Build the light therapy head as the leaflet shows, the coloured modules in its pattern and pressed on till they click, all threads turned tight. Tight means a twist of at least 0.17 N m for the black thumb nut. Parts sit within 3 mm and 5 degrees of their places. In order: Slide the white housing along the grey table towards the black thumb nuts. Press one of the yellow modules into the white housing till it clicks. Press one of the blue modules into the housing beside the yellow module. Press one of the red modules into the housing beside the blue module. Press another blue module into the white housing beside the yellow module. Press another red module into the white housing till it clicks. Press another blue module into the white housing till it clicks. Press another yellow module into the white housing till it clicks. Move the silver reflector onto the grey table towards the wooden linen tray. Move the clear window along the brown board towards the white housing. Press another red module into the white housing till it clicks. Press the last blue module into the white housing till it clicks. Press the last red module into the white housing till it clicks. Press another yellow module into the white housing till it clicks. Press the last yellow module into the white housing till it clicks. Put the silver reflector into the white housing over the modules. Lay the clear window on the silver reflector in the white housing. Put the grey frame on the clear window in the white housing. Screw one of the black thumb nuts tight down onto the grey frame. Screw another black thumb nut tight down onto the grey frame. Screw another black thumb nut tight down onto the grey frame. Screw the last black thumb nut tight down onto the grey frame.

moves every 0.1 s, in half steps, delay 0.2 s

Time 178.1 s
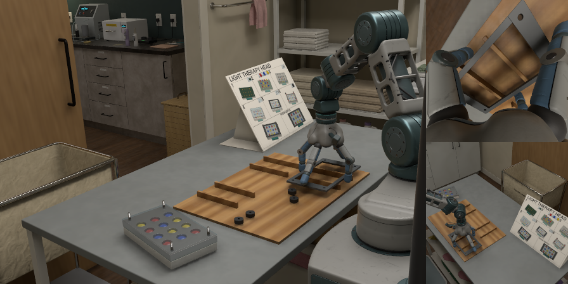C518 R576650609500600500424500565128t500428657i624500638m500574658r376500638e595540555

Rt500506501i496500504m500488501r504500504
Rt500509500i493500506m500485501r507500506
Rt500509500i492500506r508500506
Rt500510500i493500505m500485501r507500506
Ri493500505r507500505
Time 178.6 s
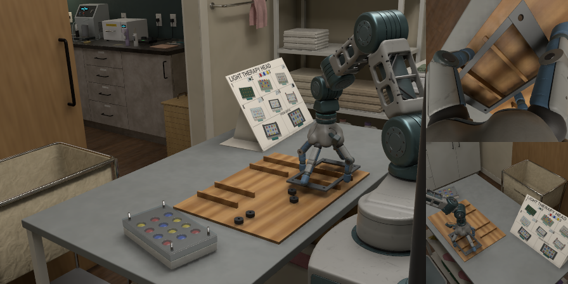C518 R576650609500600500424500565125t500429657i621500641m500573658r380500641e595540555

Ri493500505r507500505
hold
Ri493500505r507500505
R498484500500492500500
R496458497500480500500
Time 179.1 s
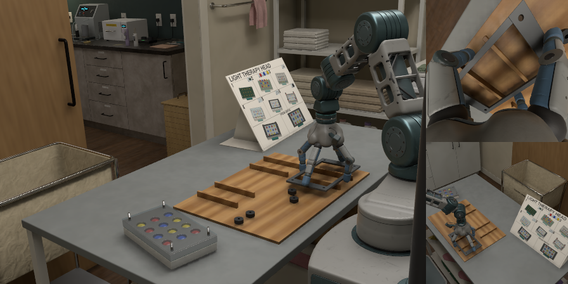C518 R576650609500600500424500565125t500430657i614500646m500574658r385500646e595540555

R472438483500470500500e506482463
R438434457500468500500
R411446438500468500500
R397466427498466500500
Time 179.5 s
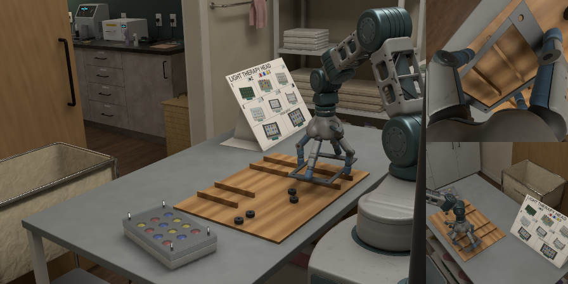C518 R574642608500600500416500555125t500430657i614500647m500574658r386500646e596538551

R391482424498466500500
R391492424500466500500
R392496422500468500500
R392498422498468500500
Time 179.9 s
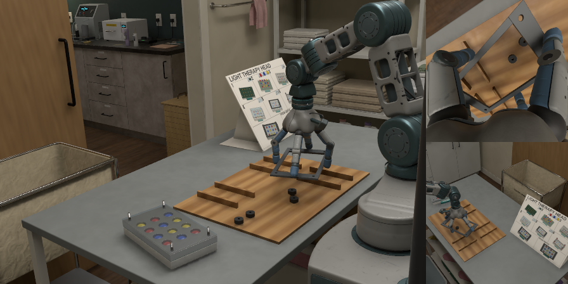C518 R554634594500600500406500533125t500430657i614500647m500574658r386500646e591534542

R391500424498466500500
R391500424498466500500
R391500424500466502500
R392500422500468502500e438512493
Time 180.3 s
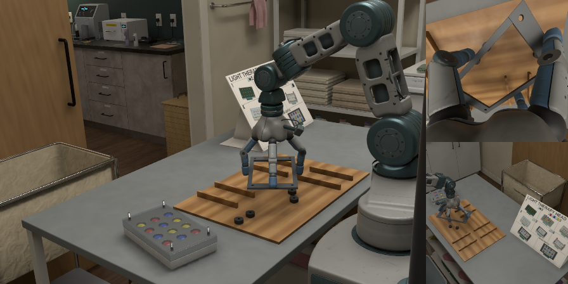C518 R531634577500600500400500509125t500430657i614500647m500574658r386500646e581533539

R391500424500468500500e432516492
R391500424500466500500
R389500424500466502500
R392500422500468502500
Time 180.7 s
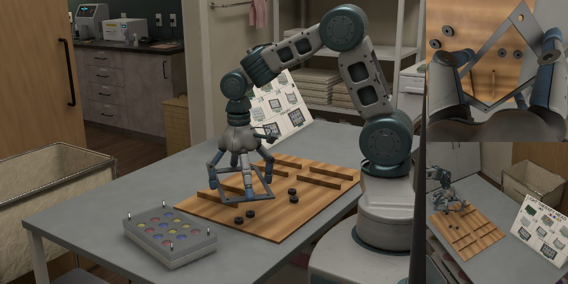C518 R508634561501600500401501485125t500430657i614500647m500574658r386500646e567535538

R394498423500468502500
R391498424500466502500
R397502429500466502500
R411508438500468500500
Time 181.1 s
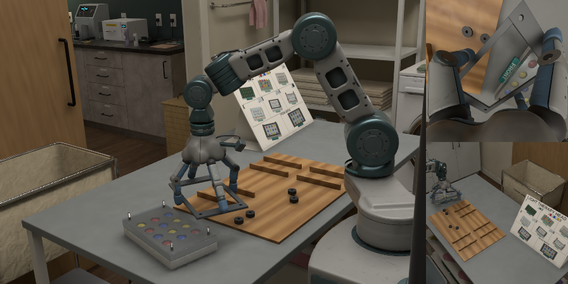C518 R485634545500600500408501462125t500430657i614500647m500574658r386500646e549538534

R435516454500476500500
R460524471500488502500
R482522487
R494512497500500502500
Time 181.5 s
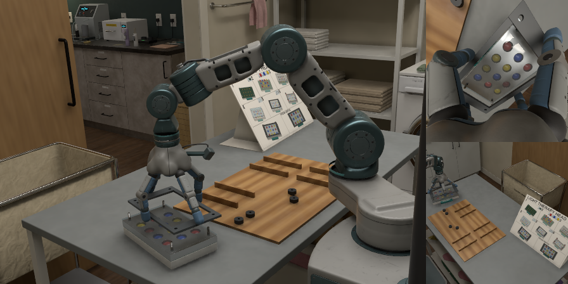C518 R466635532501600500419501442125t500430657i614500647m500574658r386500646e533544529

hold
hold
hold
hold
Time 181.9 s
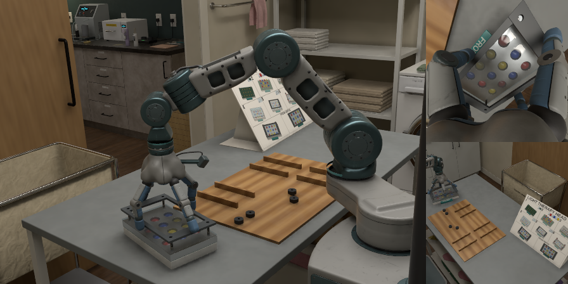C518 R464638530500600500420500441125t500430657i614500647m500574658r386500646e530545528

R500504500
R502508502
R502510502e504508503
R502508500
R500508500
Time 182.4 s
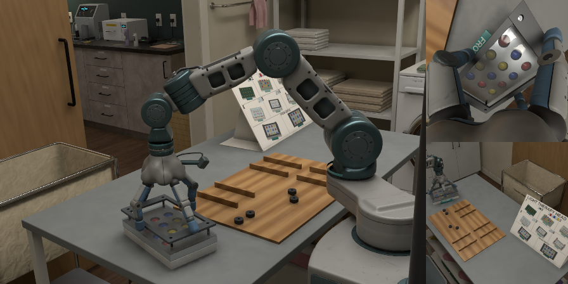C518 R464639530500600500419500441125t500430657i614500647m500574658r386500646e530545528

R498508500
R500506500
hold
hold
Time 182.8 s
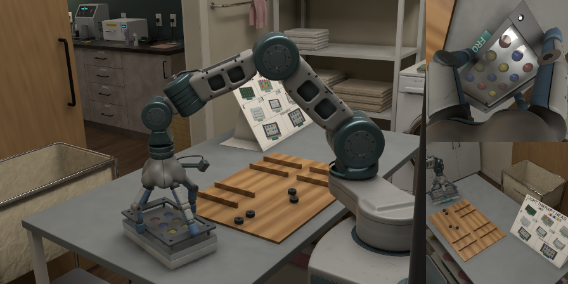C518 R464641531500600500419500441125t500430657i614500647m500574658r386500646e529547529

hold
R500504500
R500508500
R500512500
R500510500
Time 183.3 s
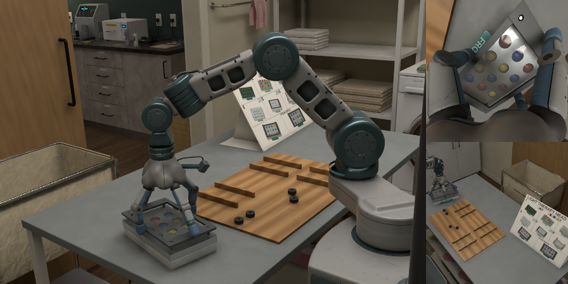C518 R464642531500600500419500441125t500430657i614500647m500574658r386500646e529547529

hold
hold
R500500500
hold
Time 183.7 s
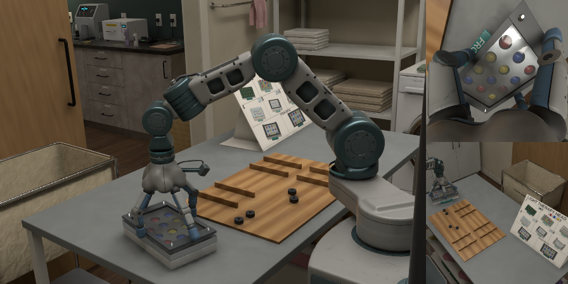C518 R464644531500600500419500441125t500430657i614500647m500574658r386500646e529547529

hold
R500502500
R500506500
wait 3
Rt500507501i495500503m500489501r505500503
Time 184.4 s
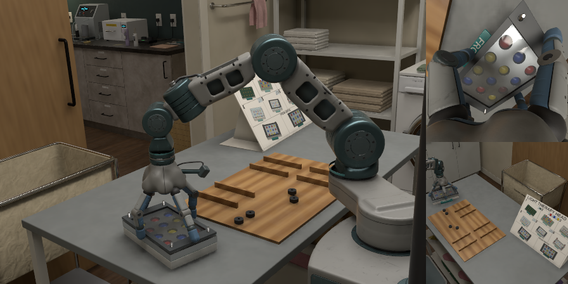C518 R464645531500600500419500441125t500430657i614500647m500574658r386500647e528548529

Rt500502500i498500501m500496500r502500501
R500498500t500499500i500500501m500501500r500500501
R500492500t500497500m500503500r501500501
R500472500t500495500m500505500
R500454500t500488500i504500496m500509500r496500496
R500454500t500491500i506500495m500505500r494500495
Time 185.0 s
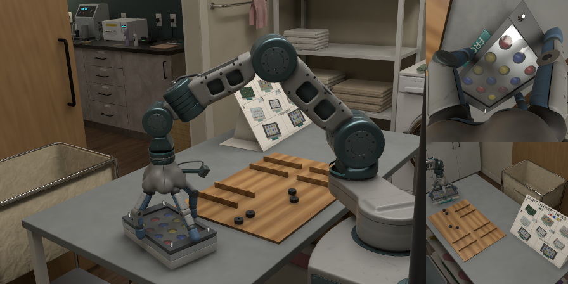C518 R464644531500600500419500441129t500428657i614500647m500576657r385500646e529547529

R500464500t500496500i508500493m500502500r494500495
R500480500r494500495
R500492500i504500496r495500496
Ri503500497
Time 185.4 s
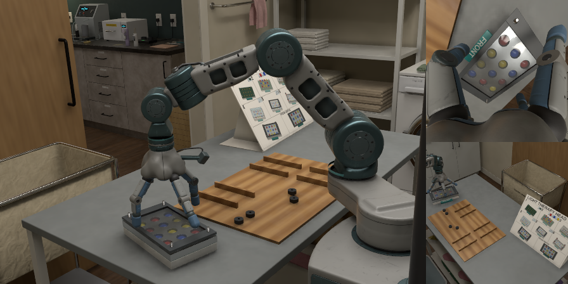C518 R464635531500600500419500441145t500418657i619500643m500582657r381500643e531545529

Rr498500498
hold
Rt500499500i499500500r501500500
Rt500496500i492500506m500503500r508500506
Rt500492500i481500513m500508500r518500513
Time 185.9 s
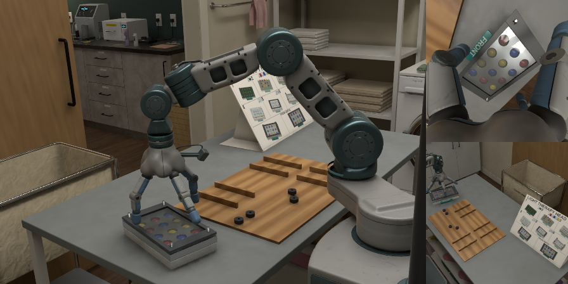C518 R464634531500600500419500441144t500418657i624500638m500582658r377500639e531544529

Rt500492500i475500516m500510500r525500516
Rt500493500i478500513m500508500r522500513
hold
Rm500502500r507500503
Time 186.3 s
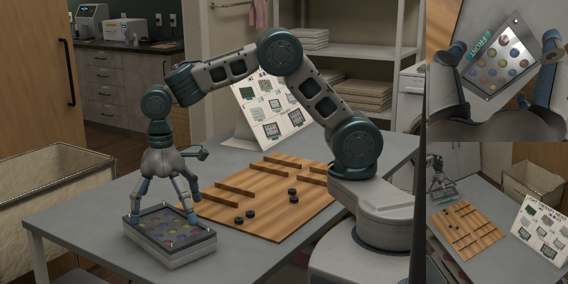C518 R464634531500600500419500441159t500411657i608500650m500589658r392500650e531544529

hold
hold
R527500511500516500500t500512500i487500500m500488500r512500500
R555500522500532500500r512500500
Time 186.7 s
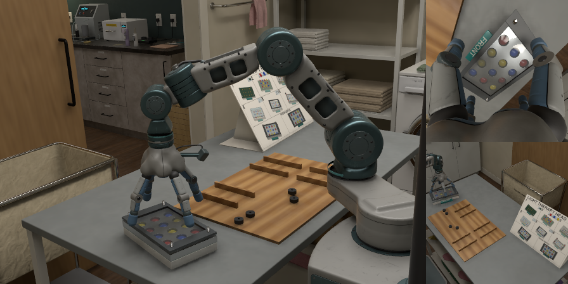C518 R464634531500600500419500441160t500407657i595500657m500594657r406500657e531544529

R588498533500540500500t500511500i489500500m500489500r511500500
R607498539500540500500t500511500i489500500m500489500r511500500
R616498543500540500500t500511500i488500500m500489500r511500500
R616500543498540500500t500511500i489500500m500489500r511500500
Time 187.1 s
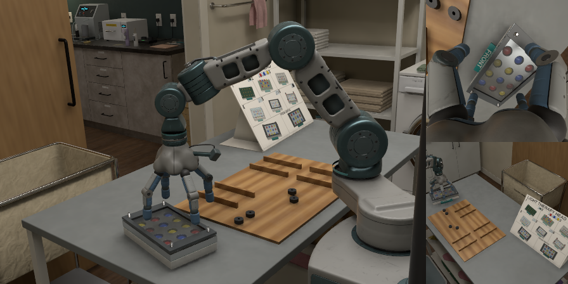C518 R474634535500600500410500457144t500419658i582500658m500582658r418500658e540541530

R605502538498540498500t500511500i489500500m500489500r511500500
R588504533500536498500t500511500i489500500m500489500r511500500
R563510523500522498500t500511500i489500500m500489500r511500500
R540516515t500511500i489500500m500489500r511500500
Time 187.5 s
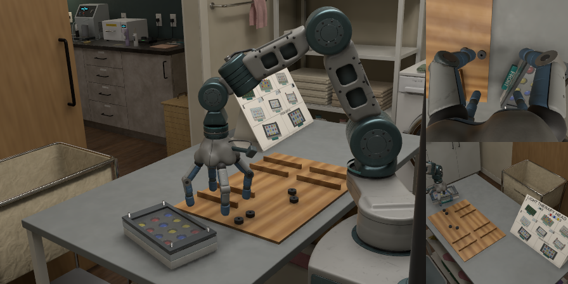C518 R498635543499600500401499485117t500433658i569500658m500569658r431500658e561535533

R519512507t500512500i488500500m500489500r511500500
Rt500512500i488500500m500489500r511500500
Rt500512500i488500500m500488500r512500500
Rt500513500i488500500m500488500r512500500
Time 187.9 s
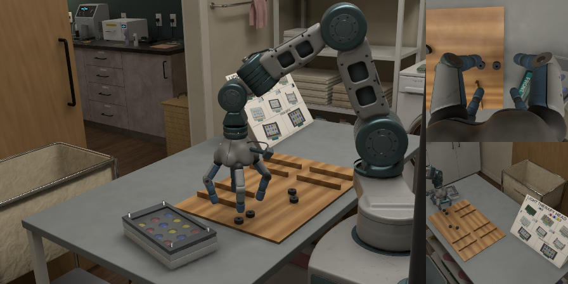C518 R507637547500600500400500495090t500448658i556500658m500556658r444500658e567533533

Rt500513500i487500500m500487500r513500500
R500500500t500512499i487500499m500487499r513500499
Rt500506499i487500499m500487499r513500499
Rt500503499i497500499m500496499r504500499
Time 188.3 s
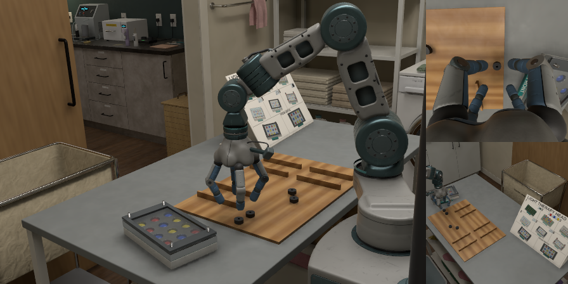C518 R508637547500600500400500495059t500464658i541500658m500542658r458500658e567533533

Rt500506498i493500497m500492497r508500497
Rt500501500i499500500m500498500r502500500
Rt500503499i492500498m500492498r508500498
Rt500506498i487500496m500487496r513500496
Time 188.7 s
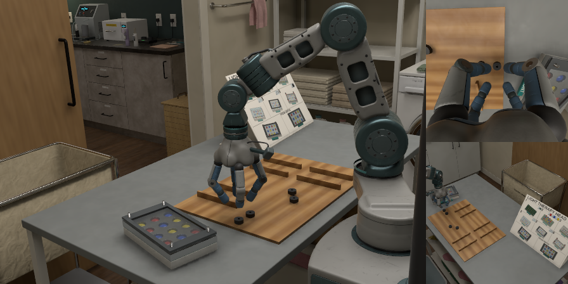C518 R508637547500600500400500495041t500472657i531500656m500531657r469500657e567533533

Rt500499501i502500501m500501501r499500501
Rt500502500i498500500m500497500r503500500
R500504500t500495502i506500503m500507503r493500503
R500526500m500504502
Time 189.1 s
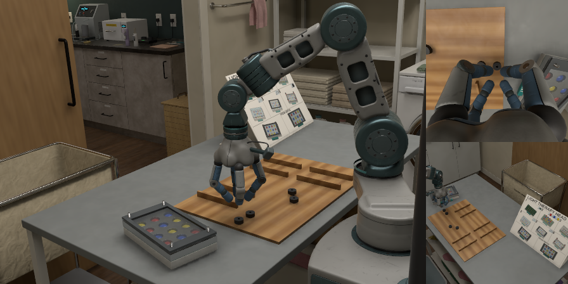C518 R508637547500600500400500495027t500476655i522500654m500522654r478500654e567533533

R500552500e479516506
R500560500i502500501r498500501
R500554500
R500540500
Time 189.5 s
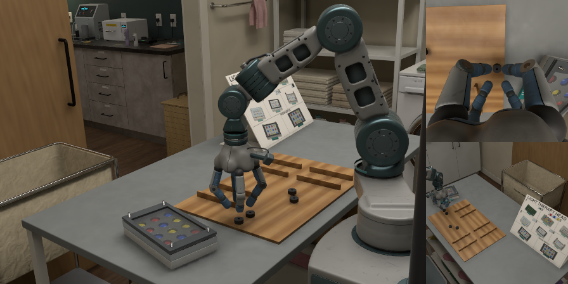C518 R507642547500600500400500495037t500472657i527500657m500528657r472500657e564535534

R500528500t500504500i496500500m500495500r505500500
R502514500t500505500
Rt500505500i495500500m500495500r505500500
R500502500t500505500i496500500m500495500r505500500
